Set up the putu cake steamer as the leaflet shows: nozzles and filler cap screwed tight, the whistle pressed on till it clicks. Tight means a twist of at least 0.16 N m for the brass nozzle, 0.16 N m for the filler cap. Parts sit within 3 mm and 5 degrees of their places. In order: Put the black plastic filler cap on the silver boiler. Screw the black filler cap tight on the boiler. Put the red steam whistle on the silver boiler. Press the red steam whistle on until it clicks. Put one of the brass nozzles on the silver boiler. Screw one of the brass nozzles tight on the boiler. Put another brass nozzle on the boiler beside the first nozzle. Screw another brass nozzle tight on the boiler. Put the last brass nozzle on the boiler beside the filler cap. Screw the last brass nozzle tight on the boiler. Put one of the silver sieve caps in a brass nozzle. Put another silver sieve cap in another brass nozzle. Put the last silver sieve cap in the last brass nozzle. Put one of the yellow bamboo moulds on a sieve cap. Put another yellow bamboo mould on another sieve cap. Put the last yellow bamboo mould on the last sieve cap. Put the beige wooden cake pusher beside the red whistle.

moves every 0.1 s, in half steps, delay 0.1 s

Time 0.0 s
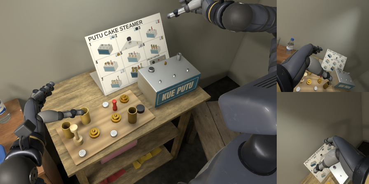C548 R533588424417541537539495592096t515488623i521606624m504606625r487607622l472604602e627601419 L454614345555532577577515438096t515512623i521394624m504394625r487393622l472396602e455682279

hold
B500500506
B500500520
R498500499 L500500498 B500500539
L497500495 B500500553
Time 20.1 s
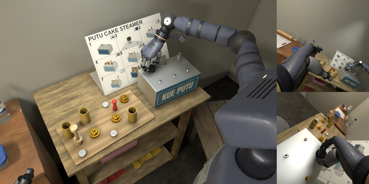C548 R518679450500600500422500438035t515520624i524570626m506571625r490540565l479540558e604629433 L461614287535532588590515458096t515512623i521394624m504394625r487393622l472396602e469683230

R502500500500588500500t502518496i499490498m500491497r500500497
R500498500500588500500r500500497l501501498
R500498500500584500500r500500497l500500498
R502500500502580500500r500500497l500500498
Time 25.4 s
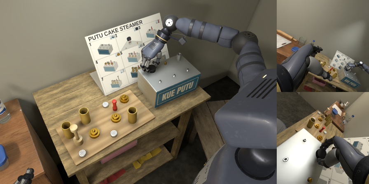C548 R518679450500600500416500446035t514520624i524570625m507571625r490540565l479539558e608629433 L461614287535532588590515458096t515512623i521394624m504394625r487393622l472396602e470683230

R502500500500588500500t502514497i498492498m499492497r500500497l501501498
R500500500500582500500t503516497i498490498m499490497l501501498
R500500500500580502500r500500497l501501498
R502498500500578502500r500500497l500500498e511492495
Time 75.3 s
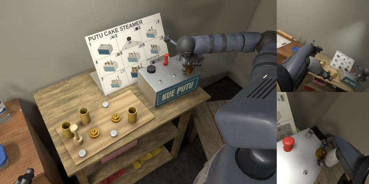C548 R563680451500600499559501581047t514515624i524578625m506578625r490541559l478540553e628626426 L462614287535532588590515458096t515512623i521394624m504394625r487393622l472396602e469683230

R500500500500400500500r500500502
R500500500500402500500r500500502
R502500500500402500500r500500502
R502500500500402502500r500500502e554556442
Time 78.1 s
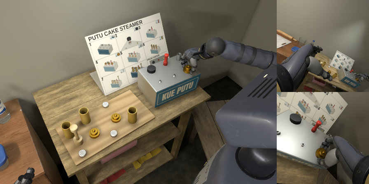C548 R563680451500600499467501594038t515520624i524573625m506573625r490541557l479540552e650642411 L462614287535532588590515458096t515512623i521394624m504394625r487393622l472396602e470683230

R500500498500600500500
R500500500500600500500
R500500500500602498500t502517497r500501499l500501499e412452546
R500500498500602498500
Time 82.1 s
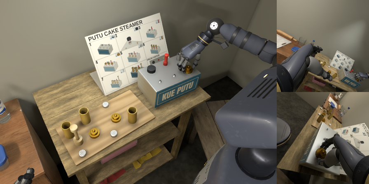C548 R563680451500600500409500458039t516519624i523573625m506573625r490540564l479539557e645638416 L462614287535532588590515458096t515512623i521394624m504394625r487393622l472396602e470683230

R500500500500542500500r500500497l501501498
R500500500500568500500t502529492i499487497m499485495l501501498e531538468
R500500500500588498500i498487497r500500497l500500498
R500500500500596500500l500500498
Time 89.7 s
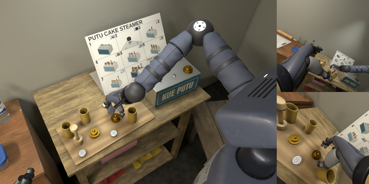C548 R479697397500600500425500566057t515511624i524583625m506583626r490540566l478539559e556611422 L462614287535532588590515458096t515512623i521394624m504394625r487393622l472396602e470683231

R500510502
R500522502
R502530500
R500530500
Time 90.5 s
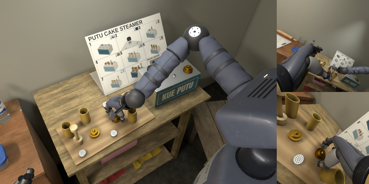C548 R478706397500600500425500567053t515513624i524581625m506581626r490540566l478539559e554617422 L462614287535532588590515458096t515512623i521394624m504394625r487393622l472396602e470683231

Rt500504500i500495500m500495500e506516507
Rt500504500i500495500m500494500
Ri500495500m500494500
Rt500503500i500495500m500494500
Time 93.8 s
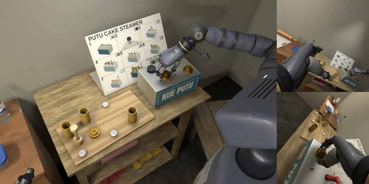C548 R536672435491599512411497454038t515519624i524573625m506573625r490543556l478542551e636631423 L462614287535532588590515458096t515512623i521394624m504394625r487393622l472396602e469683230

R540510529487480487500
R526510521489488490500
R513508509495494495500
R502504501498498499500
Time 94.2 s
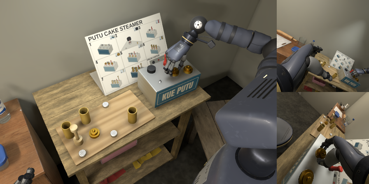C548 R545674441499600501419500441038t515519624i524573625m506573625r490543556l478542551e633630424 L462614287535532588590515458096t515512623i521394624m504394625r487393622l472396602e469683230

R500500500
hold
hold
R500504500
R500508502
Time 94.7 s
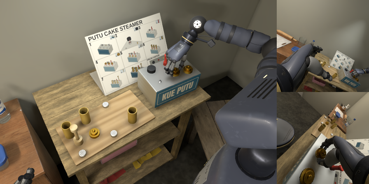C548 R545675441500600500420500440038t515519624i524573625m506573625r490543556l478542551e633630424 L462614287535532588590515458096t515512623i521394624m504394625r487393622l472396602e469683230

R502510501
R500510500
R500510500
R500510500
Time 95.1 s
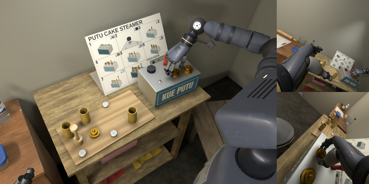C548 R545677441500600500420500441038t515519624i524573625m506573625r490543556l478542551e633630424 L462614287535532588590515458096t515512623i521394624m504394625r487393622l472396602e469683230

R500508500
R502508500
R500504500
hold
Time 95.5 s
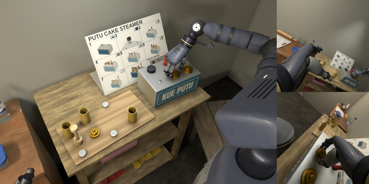C548 R545679441500600500420500441038t515519624i524573625m506573625r490543556l478542551e633630424 L462614287535532588590515458096t515512623i521394624m504394625r487393622l472396602e469683230

hold
R500502500500524498500
R500502500500550498500
R500504500500572500500
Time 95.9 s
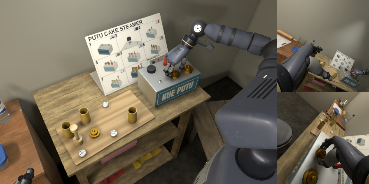C548 R545679441501600500413501451038t515519624i524573625m506572625r490543556l478542551e634631423 L462614287535532588590515458096t515512623i521394624m504394625r487393622l472396602e469683230

R500504500502586500500
R502502500500590500500
R500502500500590500500e527524477
R500502500500588500500
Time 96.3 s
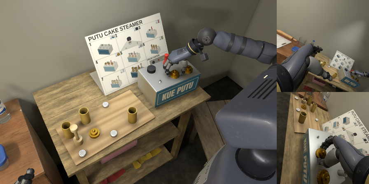C548 R545679441501600500401501512038t514519624i524573625m506573625r490543556l478542551e644637417 L462614287535532588590515458096t515512623i521394624m504394625r487393622l472396602e469683230

R502502500500588500500
R500502500500590500500
R500502500500592500500
R500502500500596500500
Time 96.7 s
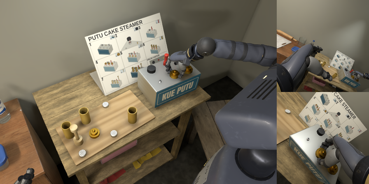C548 R545679441500600499430501571038t514519624i524573625m506573625r490543556l478542551e644637417 L462614287535532588590515458096t515512623i521394624m504394625r487393622l472396602e469683230

R500502500500598498500e426452543
R500502500500600498500
R500502500502600500500e399440541
R500502500501600498500
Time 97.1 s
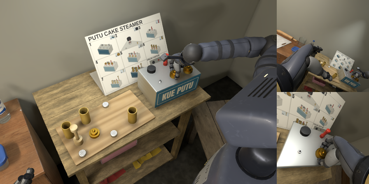C548 R545679441499600499497501600038t514519624i524573625m506573625r490543556l478542551e630628426 L462614287535532588590515458096t515512623i521394624m504394625r487393622l472396602e470683231

R500500500500600498500
R500502500498600500500
R502502500500600500500e422482511
R502500500500588500500t502511498i499494499m500495499e439478504
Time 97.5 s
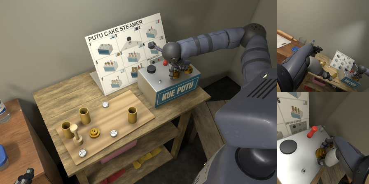C548 R545679441499600500567501575038t515519624i524573625m506573625r490543556l478542551e609620432 L462614287535532588590515458096t515512623i521394624m504394625r487393622l472396602e470683230

R500500500500552500500t500503500i500499500m500499500
R500500500500520500500t500499500i500501500m500501500
R500500500498506500500t500498500i500502500m500502500
R500500500498496500500t500497500i500503500m500503500
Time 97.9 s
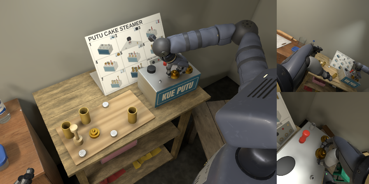C548 R545679441500600500588500548042t515518624i524574625m506574626r490543556l478542551e601617432 L462614287535532588590515458096t515512623i521394624m504394625r487393622l472396602e470683230

R500500500500474500500i500503500m500503500
R500500500500448500500m500503500r500499501l500500501
R502500500500422500500r500498504l500499504
R502500500500406502500l500499503e573510488
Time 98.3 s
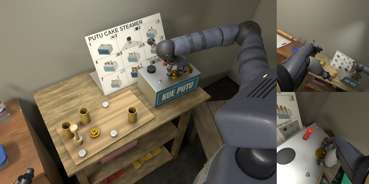C548 R545679441500600499571500570047t515515624i524577625m506578626r490542556l478542551e604618432 L461614287535532588590515458096t515512623i521394624m504394625r487393622l472396602e470683230

R500500500500402502500r500499507l501498505
R500498500500402500500r500499505l500499503
R500500500500402500500r500500504l500500503
R502500500500400500500t500501500r500500502l500500502
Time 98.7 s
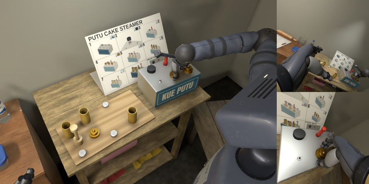C548 R545679441500600499504501600048t515515624i524577625m506578626r490540563l478540557e622623429 L462614287535532588589515458096t515512623i521394624m504394625r487393622l472396602e470683230

R502500500500400500500r500500502
R500500500500402502500l501500501
R500500500500406502500l501500501
R500500502500408500500
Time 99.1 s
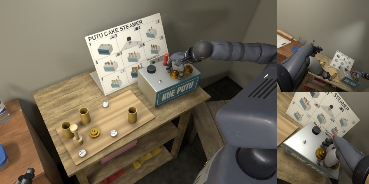C548 R545679441501600500435501576047t515516624i524577625m506578626r490540565l478540558e641635420 L462614287535532588589515458096t515512623i521394624m504394625r487393622l472396602e470683230

R500500502498410500500
R500500502498412500500l500499501
R500500502500412502500
R500500500500412502500
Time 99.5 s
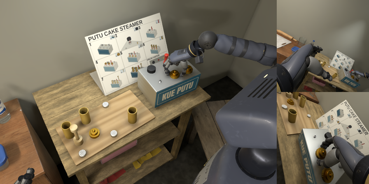C548 R546679441501600500402501518047t515516624i524577625m506578626r490540566l479539559e645637416 L462614287535532588590515458096t515512623i521394624m504394625r487393622l472396602e470683230

R500500500500408500500
R500500500500402500500
R500500500498422500500t500505500i500495500m500494499
R498500499498458500500
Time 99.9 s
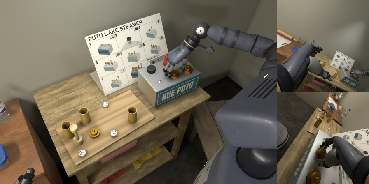C548 R546679441500600500413500451047t515516624i524577625m506578626r490540566l478539560e637632422 L462614287535532588590515458096t515512623i521394624m504394625r487393622l472396602e470683230

R500498498500486500500t500505500i500495500
R502498500502496500500t501500500i499500500m501500500
R502500500500510500500t501507499i499497499m500498499l500500499
R500500500500534500500t501513498i499493499m500494499r500500497l501500497
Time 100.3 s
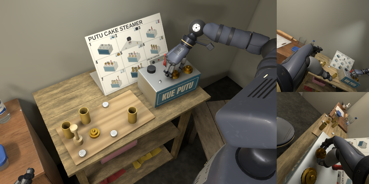C548 R545679441500600500419501442042t515518625i524575626m506574625r490540566l478539560e633631424 L462614287535532588590515458096t515512623i521394624m504394625r487393622l472396602e470683230

R502500500500560500500t501518497i499491499m500492498
R502500500500580500500r500500497l501501497
R502500500500590500500t502518496i499490498m500491497r500500497l501501497e544532469 Le500500500
R500500500502590500500
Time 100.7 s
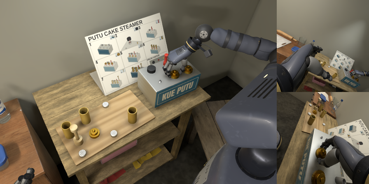C548 R546679441501600500401501487038t514520624i524574626m507574625r490540563l479539556e641634419 L462614287535532588590515458096t515512623i521394624m504394625r487393622l472396602e470683230

R500500500502588500500r500500497l500500498
R500500500500586500500t503517496m499491498r500500497l500500498
R500500498500586500500
R500500500500590500500r500501497l500501498
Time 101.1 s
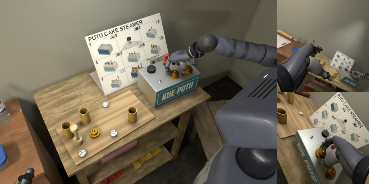C548 R546679441501600500414501551038t514520624i524574625m506573625r490540559l479540553e646638416 L462614287535532588590515458096t515512623i521394624m504394625r487393622l472396602e470683230

R500500500500594500500
R500500500500598500500
R500500500500600500500e418454545
R500500500500600500500r499501499l500501499
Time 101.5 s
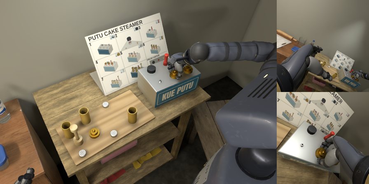C548 R546679441500600499469501595038t515520624i524574625m506573625r490541557l479541552e637632422 L462614287535532588590515458096t515512623i521394624m504394625r487393622l472396602e470683230

R500500500500600498500e398446539
R498500500500600498500
R500498500500602498500
R500498500498602499500e415476514
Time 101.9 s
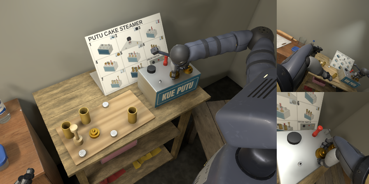C548 R546679441499600500542500591038t514520624i524573625m506572625r490542556l478542551e617622430 L462614287535532588590515458096t515512623i521394624m504394625r487393622l472396602e470683231

R500500500498600499500t503516497i499492499m500493498r500501500e428470507
R500498500500572498500t501507499i500496499m500497499
R500498500500534500500t500499500i500501500m500501500r500499500
Rt500498500i500502500m500502500r500499500
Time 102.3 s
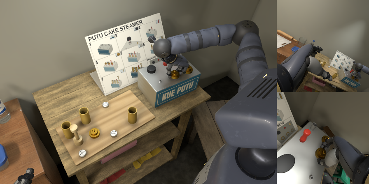C548 R545679441500600500587500550039t514519624i524574625m506573625r490543556l478542551e601617432 L461614287535532588590515458096t515512623i521394624m504394625r487393622l472396602e470683230

R500500500498502500500t500497500i500503500m500503500
R500500500t501497500i500503500m500503500
hold
Rt501499500m500502500r500500503l500499503
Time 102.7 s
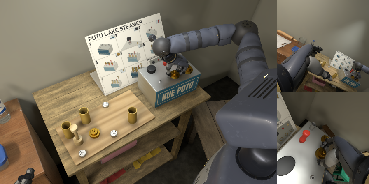C548 R545679441500600500588501548046t514516624i524577625m506576625r490541556l478542551e601618432 L462614287535532588590515458096t515512623i521394624m504394625r487393622l472396602e470683231

R500500500500484500500r500499503
R500500500500462500500r500499507l501498506
R502500500500436500500e540498494
R502500500500416500500l500500503
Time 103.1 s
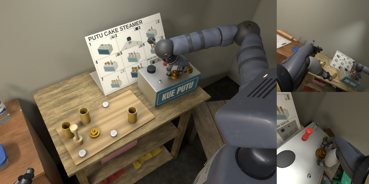C548 R545679441500600499576501565047t515515624i524577625m506578625r490540561l478540555e603618432 L461614287535532588590515458096t515512623i521394624m504394625r487393622l472396602e470683231

R500498500500404500500r500500502l500500502
R500500500500400500500r500500502l500500502
R502500500500400502500r500500502
R502500500500402502500m501500500
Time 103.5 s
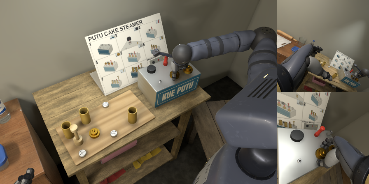C548 R545679441500600499513501599047t515515624i524577625m506578625r490540565l478539559e619622429 L462614287535532588589515458096t515512623i521394624m504394625r487393622l472396602e470683231

R500498500500402500500r500500501
R500500500500400500500
R500500500500402502500
R500500500499408502500
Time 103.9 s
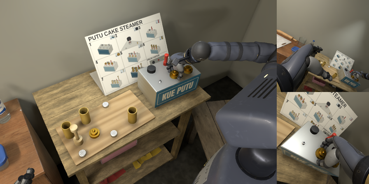C548 R545679441501600500442501581047t515515624i524577625m507578625r490540566l478539559e639633421 L462614287535532588589515458096t515512623i521394624m504394625r487393622l472396602e470683230

R500500500498410500500
R500500502498412500500
R500500502500414502500
R500500500500412502500
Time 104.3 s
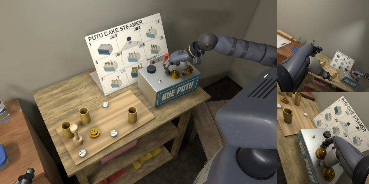C548 R546679441501600500404501527047t515515624i524577625m507578625r490540566l478539559e645637416 L462614287535532588590515458096t515512623i521394624m504394625r487393622l472396602e470683230

R500500500500408500500
R500500502500404500500
R500500500500408500500t500504500i499496500m500496500
R498498499498440500500t500505500i499495500m500495500
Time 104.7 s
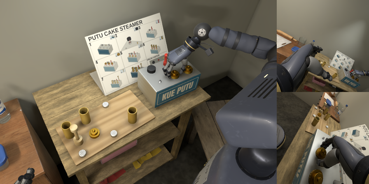C548 R546679442501600500409501458047t515515624i524577625m507578625r490540566l478539559e639633421 L462614287535532588590515458096t515512623i521394624m504394625r487393622l472396602e470683230

R498498499500474500500t500505500i500495500m500495500
R502500500500492500500t500499500i500499500m500495500
R502500500500502500500t500504500i500498500m500499500
R502500500500522500500t501511498i499495499m500496498r500500498l501500499
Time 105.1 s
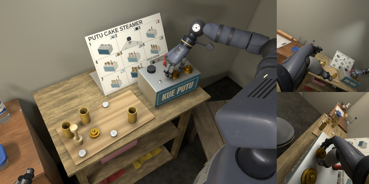C548 R545679441500600500419500441042t515517624i524574626m507574626r490540566l478539559e633631424 L462614287535532588590515458096t515512623i521394624m504394625r487393622l472396602e470683230

R502500500500546500500t501518497i499492499m499493498r500500497l501500497
R502500500500570500500i499491498m499492497
R502500500502586500500t503518497i499490498m499491498r500500497e548532468 Le500502500
R500500500502590500500r500500497l501500498
